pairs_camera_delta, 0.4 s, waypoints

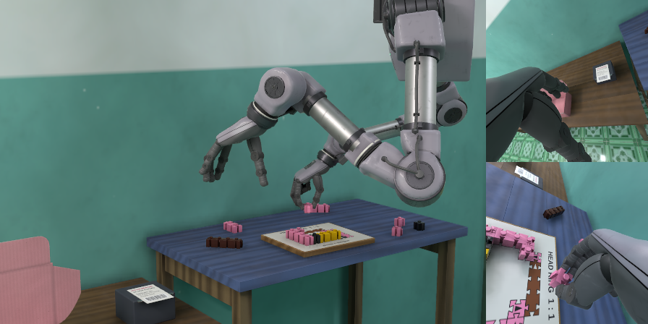R 195 129 2210, 1 98 18, -100 3 -8, 18, tips 15 29 124, 22 63 125, 5 63 125, -12 42 56, -28 39 51. L -9 33 1531, -1 99 16, 88 9 -47, 96, tips 15 12 123, 26 -105 124, 5 -106 125, -16 -106 122, -40 -102 103. Base. Camera 611, -1 -98 -18

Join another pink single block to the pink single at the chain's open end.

R: position x=-44 y=+26 z=-50 rotation rx=-0.7 ry=-25.2 rz=-4.6 grip=-15 thumb thumb_x=+4 thumb_y=+33 thumb_z=-15 index index_x=-2 index_y=-19 index_z=-7 middle middle_x=+0 middle_y=-17 middle_z=-8 ring ring_x=+0 ring_y=+0 ring_z=+0 little little_x=+0 little_y=+0 little_z=+0 | L: position x=+0 y=+0 z=+0
